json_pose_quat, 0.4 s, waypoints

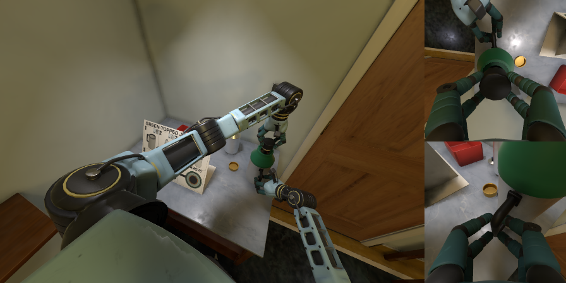R 526 101 113, 31 67 -67, 91 -42 0, 6, tips 19 -11 132, 19 11 131, -19 11 131, -19 -11 131. L 613 145 290, 0 0 -100, -38 93 -1, 36, tips 19 26 130, 19 -26 130, -19 -24 131, -19 24 130. Base. Head 40 45. Camera 117 53 734, 54 45 -71, 64 -76 0
{"right": {"position": [0.526, 0.101, 0.113], "rotation": [0.219, -0.769, -0.493, -0.343], "gripper": 0.006, "thumb": [0.019, -0.011, 0.132], "index": [0.019, 0.011, 0.131], "middle": [-0.019, 0.011, 0.131], "ring": [-0.019, -0.011, 0.131]}, "left": {"position": [0.613, 0.145, 0.290], "rotation": [0.001, -0.191, 0.982, -0.002], "gripper": 0.036, "thumb": [0.019, 0.026, 0.130], "index": [0.019, -0.026, 0.130], "middle": [-0.019, -0.024, 0.131], "ring": [-0.019, 0.024, 0.130]}, "base": [0.000, 0.000, 0.000], "head": [0.700, 0.786]}

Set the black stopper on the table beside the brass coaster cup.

{"right": {"position": [0.526, 0.101, 0.112], "rotation": [0.219, -0.769, -0.493, -0.344], "thumb": [0.019, -0.012, 0.132], "middle": [-0.019, 0.011, 0.132]}, "left": {"position": [0.601, 0.157, 0.298], "rotation": [0.000, -0.123, 0.992, -0.002], "gripper": 0.021, "thumb": [0.018, 0.005, 0.122], "index": [0.019, 0.008, 0.115], "middle": [-0.019, 0.010, 0.115], "ring": [-0.019, -0.009, 0.115]}, "head": [0.699, 0.785]}
